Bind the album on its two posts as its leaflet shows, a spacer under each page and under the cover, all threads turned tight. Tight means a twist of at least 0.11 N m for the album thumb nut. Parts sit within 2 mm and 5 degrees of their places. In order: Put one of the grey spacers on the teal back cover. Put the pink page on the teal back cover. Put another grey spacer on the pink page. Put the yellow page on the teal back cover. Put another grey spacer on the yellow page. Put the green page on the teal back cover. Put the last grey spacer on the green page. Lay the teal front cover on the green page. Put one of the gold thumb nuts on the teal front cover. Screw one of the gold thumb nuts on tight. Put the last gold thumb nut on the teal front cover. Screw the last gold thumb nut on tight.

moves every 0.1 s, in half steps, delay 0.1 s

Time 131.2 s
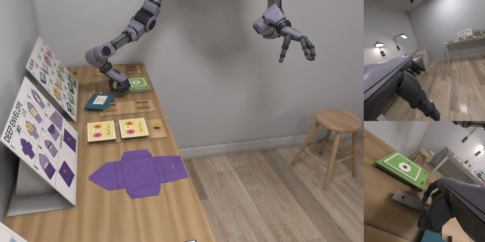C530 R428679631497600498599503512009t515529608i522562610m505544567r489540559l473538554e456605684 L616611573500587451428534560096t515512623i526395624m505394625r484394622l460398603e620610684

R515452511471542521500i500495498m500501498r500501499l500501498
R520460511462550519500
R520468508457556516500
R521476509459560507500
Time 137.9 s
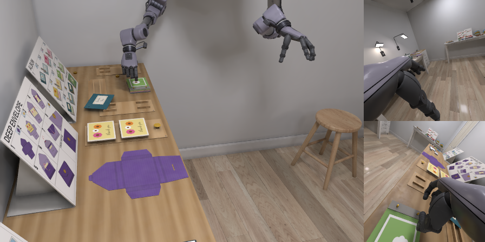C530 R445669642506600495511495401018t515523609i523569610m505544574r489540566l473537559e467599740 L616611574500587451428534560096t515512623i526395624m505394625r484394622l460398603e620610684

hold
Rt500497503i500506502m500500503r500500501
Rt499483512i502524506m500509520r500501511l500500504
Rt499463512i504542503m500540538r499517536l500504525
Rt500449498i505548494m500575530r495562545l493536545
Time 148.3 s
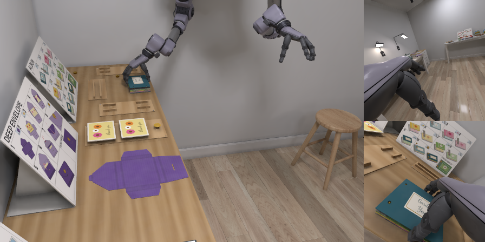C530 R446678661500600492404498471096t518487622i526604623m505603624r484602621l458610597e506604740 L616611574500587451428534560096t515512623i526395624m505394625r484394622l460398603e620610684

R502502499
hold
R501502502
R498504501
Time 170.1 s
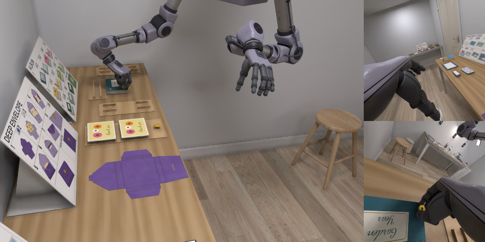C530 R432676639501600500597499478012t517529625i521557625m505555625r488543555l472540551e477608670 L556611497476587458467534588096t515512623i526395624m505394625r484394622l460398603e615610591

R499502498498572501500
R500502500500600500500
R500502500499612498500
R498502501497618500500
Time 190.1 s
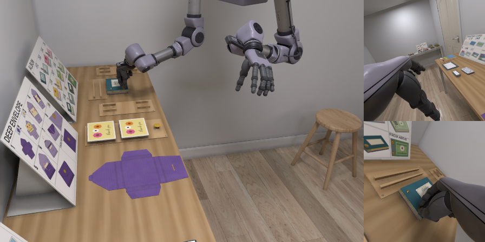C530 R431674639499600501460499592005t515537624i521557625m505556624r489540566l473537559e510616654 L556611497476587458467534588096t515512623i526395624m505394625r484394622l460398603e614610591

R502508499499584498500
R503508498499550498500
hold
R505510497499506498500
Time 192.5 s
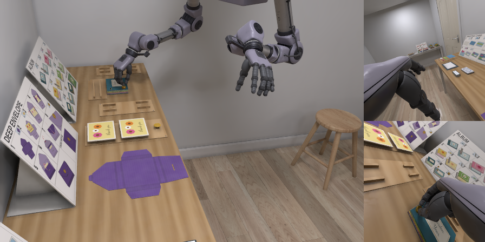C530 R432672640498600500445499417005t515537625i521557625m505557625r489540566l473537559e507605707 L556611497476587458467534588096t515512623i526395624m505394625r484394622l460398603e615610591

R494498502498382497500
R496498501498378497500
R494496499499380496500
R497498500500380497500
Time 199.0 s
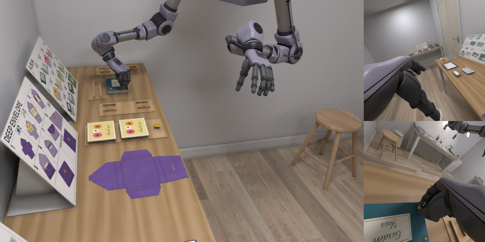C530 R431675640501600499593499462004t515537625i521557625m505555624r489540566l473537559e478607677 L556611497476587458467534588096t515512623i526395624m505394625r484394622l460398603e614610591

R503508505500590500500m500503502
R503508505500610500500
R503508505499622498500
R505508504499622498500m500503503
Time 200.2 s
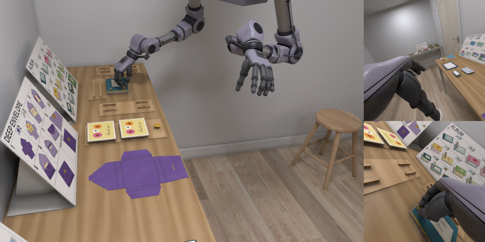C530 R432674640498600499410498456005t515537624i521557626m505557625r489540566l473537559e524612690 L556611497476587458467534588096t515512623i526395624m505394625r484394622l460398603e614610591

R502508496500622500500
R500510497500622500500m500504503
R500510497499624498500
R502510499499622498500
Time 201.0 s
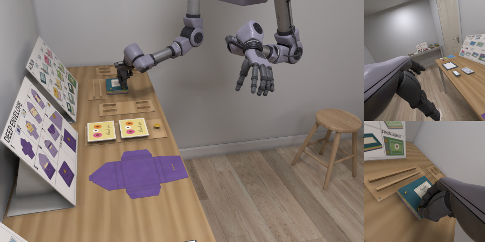C530 R431674639499600502468498595005t515537625i521557625m505557626r489540566l473537559e508615653 L556611497476587458467534588096t515512623i526395624m505394625r484394622l460398603e614610591

R503510500499572498500
R504510499499540498500m500503502
hold
hold
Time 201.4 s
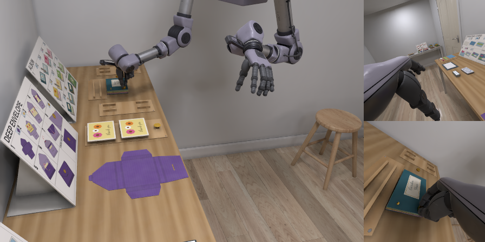C530 R431674639499600502509498600006t515537624i521557625m505558626r489540566l473537559e500614650 L556611497476587458467534588096t515512623i526395624m505394625r484394622l460398603e615610591

hold
R503498498m500502502
R503488498499494498500
R503486498500464500500
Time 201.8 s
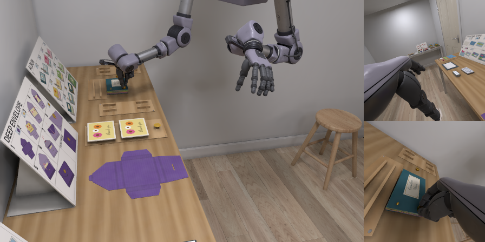C530 R431673639500600502508498600006t515537624i521557625m505560627r489540566l473537559e500614650 L556611497476587458467534588096t515512623i526395624m505394625r484394622l460398603e614610591

R502490499500430500500m500498499
R506498501500400500500m500497498
R504500502501384502500
R504500502501378502500
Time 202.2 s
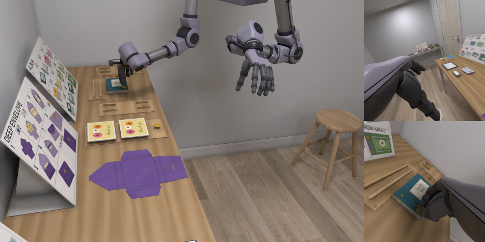C530 R432672639500600501447499585005t515537625i521557625m505557626r489540566l473537559e516616657 L556611497476587458467534588096t515512623i526395624m505394625r484394622l460398603e614610591

R504500502500378503500
R502500503498376501500
R503500505498376501500
R501498504498376501500
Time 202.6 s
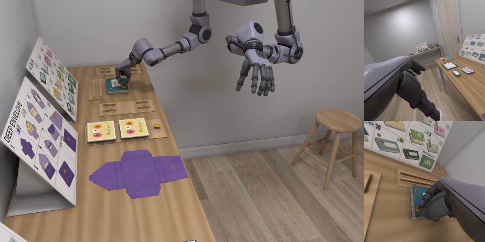C530 R432672639499600501401499515005t515537625i521557625m505557626r489540566l473537559e527614676 L556611497476587458467534588096t515512623i526395624m505394625r484394622l460398603e615610591

R501498504498376501500
R498498504498378501500
R498498504497380500500
R497498502496384498500
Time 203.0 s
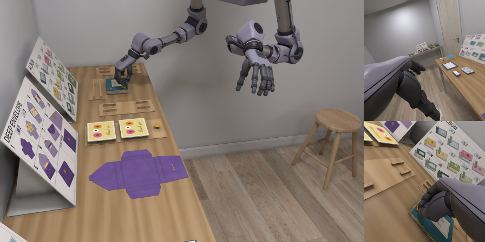C530 R432672640498600501424499435005t515537625i521557625m505557626r489540566l473537559e518609699 L556611497476587458467534588096t515512623i526395624m505394625r484394622l460398603e615610591

R497498502496380498500
R495498503498378497500
R494496502498378497500
R494496499498378497500
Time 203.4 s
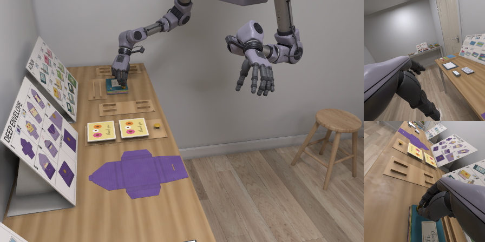C530 R432673641499600499498499400005t515537625i521557625m505557626r489540566l473537559e495602708 L556611497476587458467534588096t515512623i526395624m505394625r484394622l460398603e614610591

R496496498498376497500
R496498498500376497500
R496498498502378496500
R498500497502388496500
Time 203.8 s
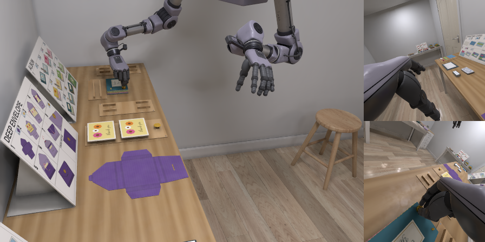C530 R431673641500600498576499435005t515537625i521557625m505557626r489540566l473537559e480606689 L556611497476587457467534588096t515512623i526395624m505394625r484394622l460398603e614610591

R498504497503408498500
R500512500503442498500
R502518499
R501514502502522499500
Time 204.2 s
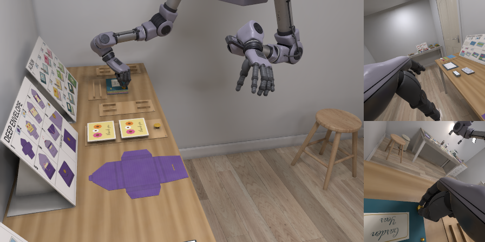C530 R431674640501600499596498473005t515537625i521557625m505556625r489540566l473537559e477607673 L556611497476587457467534588096t515512623i526395624m505394625r484394622l460398603e614610591

R502510503502562499500
R502508503500594500500
R503508505500612500500m500502502
R505508504500624500500i500500501
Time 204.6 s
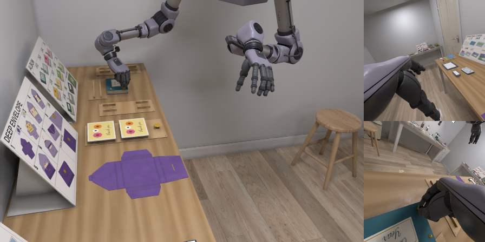C530 R431675640501600499566499425004t515537625i521557625m505556624r489540566l473537559e482605691 L556611497476587458467534588096t515512623i526395624m505394625r484394622l460398603e615610591

R505508504499622498500
R505508504497624500500m500502503
R504508502498622501500m500503503
R506508501498620501500i500502500
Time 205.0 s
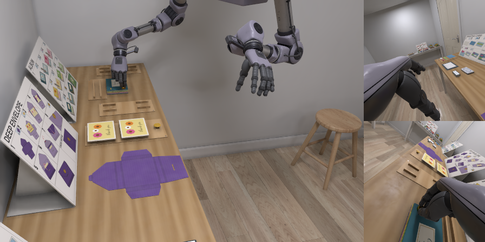C530 R432675640500600498488498401004t515537625i521556626m505556625r489540566l473537559e497603707 L556611497476587458467534588096t515512623i526395624m505394625r484394622l460398603e615610591

R506508501500620500500
R506508501500616500500i500501500
R506508498500618500500
R506508498500618500500i500499500m500503502
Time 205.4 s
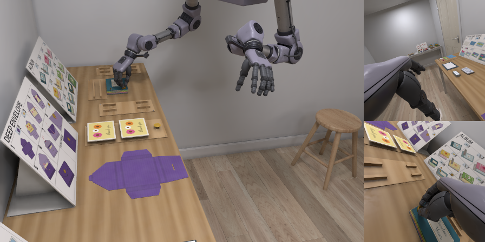C530 R432674639498600498419498441006t515537625i521558626m505557625r489540566l473537559e519609698 L556611497476587458467534588096t515512623i526395624m505394625r484394622l460398603e614610591

R504510499502622499500
R504510499502620499500
R504510499502624499500m500501502
R504510499502622499500
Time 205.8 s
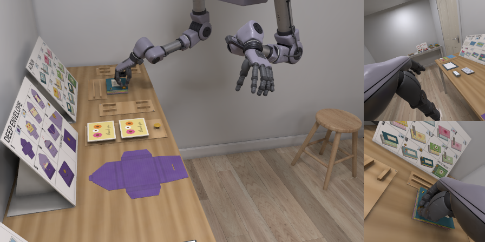C530 R432674639498600500402498521006t515537625i521557626m505558626r489540566l473537559e527615675 L556611497476587457467534588096t515512623i526395624m505394625r484394622l460398603e614610591

R503512500502624499500m500500501
R503514500502624499500
R506516501499624498500m500500501
R507514500499612498500
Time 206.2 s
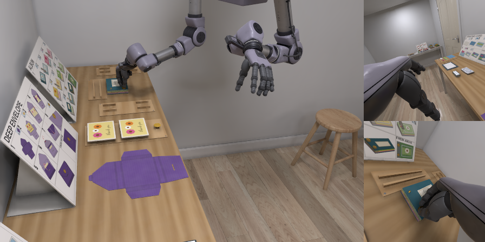C530 R430674639498600501451498587006t515537625i521557626m505558625r489540566l473537559e515616657 L555611497476587458467534588096t515512623i526395624m505394625r484394622l460398603e614610591

R507516500498598497500
R509516499499566496500
R509514496498532497500
hold
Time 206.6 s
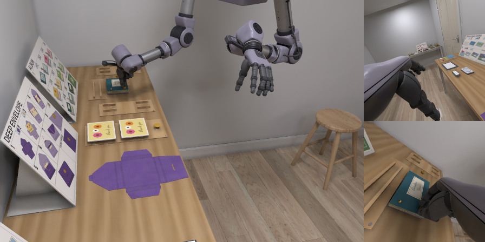C530 R430675640499600502498498600005t515537625i521557626m505557625r489540566l473537559e503615651 L555611497476587458467534588096t515512623i526395624m505394625r484394622l460398603e615610591

hold
R509514496
R508512497
R504504499
R502494499500500500500m500501502
R500488500
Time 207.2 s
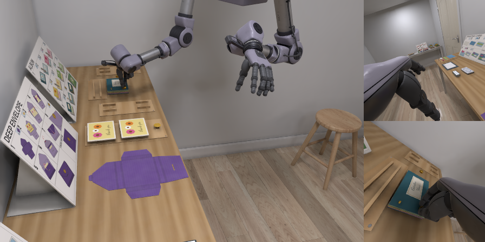C530 R430674640500600502498498600005t515537625i521557626m505557626r489540566l473537559e503615651 L556611497476587458467534588096t515512623i526395624m505394625r484394622l460398603e614610591

R498484501m500500499
R498488501
Rm500499499
hold
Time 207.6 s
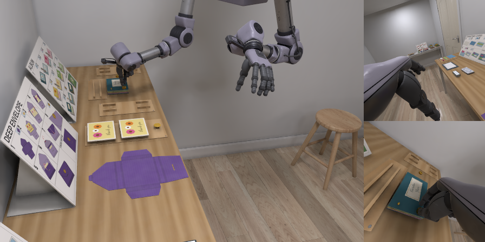C530 R430672640499600502498498600005t515537625i521557626m505557626r489540566l473537559e503615651 L556611497476587458467534588096t515512623i526395624m505394625r484394622l460398603e614610591

hold
hold
hold
R499500496500468500500t500497500i500503500m500503500
R500498490499432498500t500494500i501507500m500507500
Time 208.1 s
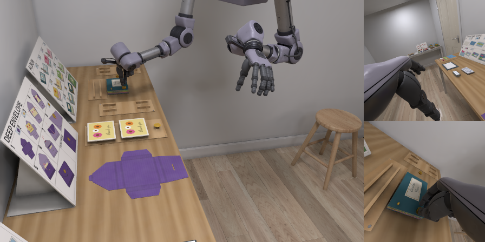C530 R430672639499600502491498600006t515536625i521557626m505557626r489540566l473537559e504615651 L556611497476587458467534588096t515512623i526395624m505394625r484394622l460398603e615610591

R507500490499404498500t500491500i501509500m500510500
R509498491500392500500t500489500i501511500m500511500
R513498494500388500500t500489500i501511500m500511500
R517498496500386500500t500489500i501511500m500510500
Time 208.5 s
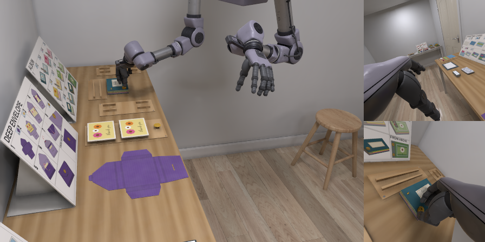C530 R432671637500600501427499569031t515524625i523570626m505570626r489540566l473537559e521616660 L556611497476587458467534588096t515512623i526395624m505394625r484394622l460398603e614610591

R517500500498384501500t500489500i501511500m500510500
R516500506498386501500t500488500i501510500m500511500
R515498511498384501500t500489500i501510500m500510500
R516498516498384501500
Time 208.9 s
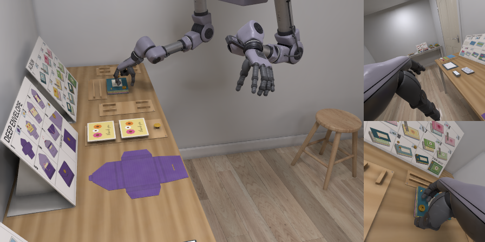C530 R435672638500600501400500494059t515510625i524584626m505584626r489540566l473537559e529613680 L556611497476587458467534588096t515512623i526395624m505394625r484394622l460398603e615610591

R511500519498386501500i500503500
R508500521498384501500
R500500524497384500500
R497500527499382498500
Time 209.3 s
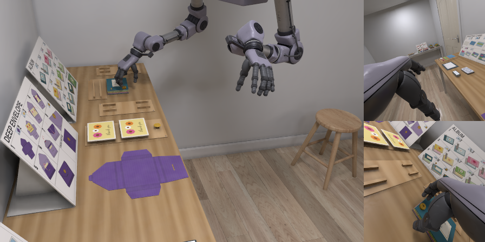C530 R437672642499600501435500424065t515507625i524587626m505587626r489540566l473537559e517606706 L556611497476587458467534588096t515512623i526395624m505394625r484394622l460398603e615610591

R490500527499386498500
R485502523498386497500
R478502521498384497500
R472498515498388497500
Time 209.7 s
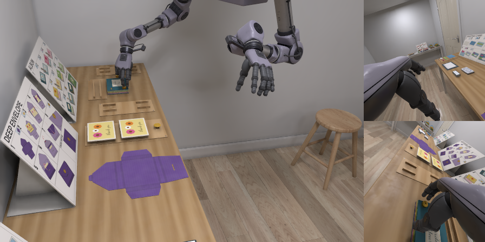C530 R434673647499600500510500400065t515507625i524587626m505587626r489540566l473537559e493598713 L556611497476587458467534588096t515512623i526395624m505394625r484394622l460398603e614610591

R473498510500400497500
R476500505500418497500
R487500502502450499500
R496500501502480499500
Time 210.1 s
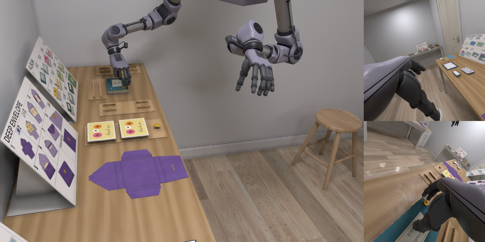C530 R430673648499600499562500421065t515507625i524587626m505587626r489540566l473537559e481601700 L556611497476587457467534588096t515512623i526395624m505394625r484394622l460398603e614610591

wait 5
R498500501
hold
hold
hold
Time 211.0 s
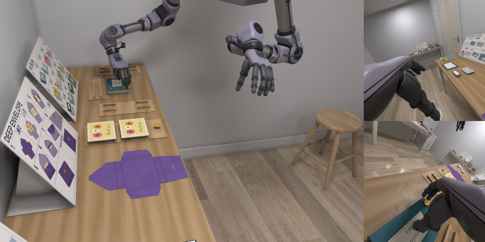C530 R430673648500600500563500422065t515507625i524587626m505587626r489540566l473537559e480601699 L556611497476587458467534588096t515512623i526395624m505394625r484394622l460398603e615610591

R500506500
R502512499
R502516499
R502516499
R501520502
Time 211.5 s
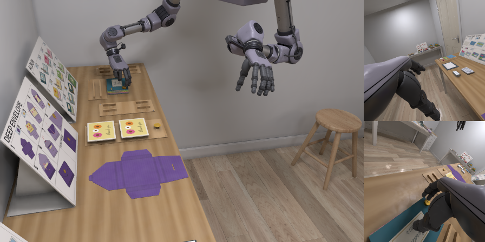C530 R430674648500600499563499422065t515507625i524587626m505586624r489540566l473537559e481602698 L556611497476587458467534588096t515512623i526395624m505394625r484394622l460398603e615610591

R504526502
R504528502504504502500m500502503
R505528504506508501500
R505526504506520501500
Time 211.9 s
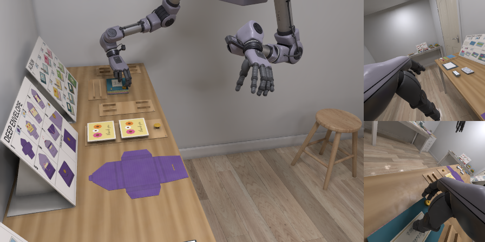C530 R430675648501600497562497422064t515507625i524587626m505585621r489540566l473537559e481602698 L556611497476587458467534588096t515512623i526395624m505394625r484394622l460398603e615609591

R507526503507532503500m500504506
R506524501508540504500m500505507
R504524499510544503500
R500524497510540503500m500507508
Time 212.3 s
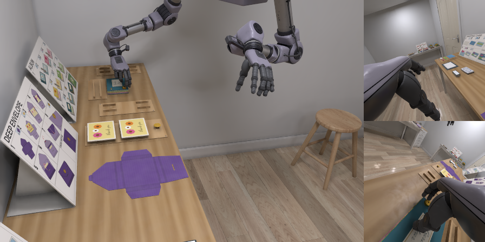C530 R432676648501600496545496411064t515506625i524587626m505584621r489540566l473537559e485600705 L556612497476587458467534588096t515512623i526395624m505394625r484394622l460398603e615610591

R498526497510534503500
R497526500510526503500
R497528502510518503500
R495528503m500511507
